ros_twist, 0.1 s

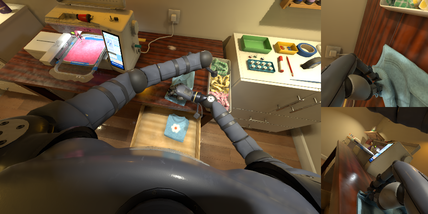R 454 22 240, 19 67 -71, 19 69 70, 0, tips 11 40 124, 21 50 126, 1 51 126, -13 47 122, -28 49 109. L 646 -51 272, 11 46 -88, -97 26 1, 0, tips 16 -40 125, 22 -55 127, 2 -47 125, -13 -47 122, -27 -49 109. Base. Camera 109 11 802, 41 8 -91, 19 -98 0

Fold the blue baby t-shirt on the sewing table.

right_twist: {linear: {x: -0.002, y: -0.012, z: -0.023}, angular: {x: 0.00, y: 0.00, z: 0.00}}
right_gripper: {position: 0.000}
right_thumb: {thumb_x: 0.000, thumb_y: 0.000, thumb_z: 0.000}
right_index: {index_x: 0.000, index_y: 0.000, index_z: 0.000}
right_middle: {middle_x: 0.000, middle_y: 0.000, middle_z: 0.000}
right_ring: {ring_x: 0.000, ring_y: 0.000, ring_z: 0.000}
right_little: {little_x: 0.000, little_y: 0.000, little_z: 0.000}
left_twist: {linear: {x: -0.005, y: -0.038, z: -0.062}, angular: {x: 0.15, y: 0.07, z: -0.14}}
left_gripper: {position: 0.000}
left_thumb: {thumb_x: 0.000, thumb_y: 0.000, thumb_z: 0.000}
left_index: {index_x: 0.000, index_y: 0.000, index_z: 0.000}
left_middle: {middle_x: 0.000, middle_y: 0.000, middle_z: 0.000}
left_ring: {ring_x: 0.000, ring_y: 0.000, ring_z: 0.000}
left_little: {little_x: 0.000, little_y: 0.000, little_z: 0.000}
cmd_vel: {linear: {x: 0.000, y: 0.000}, angular: {z: 0.00}}
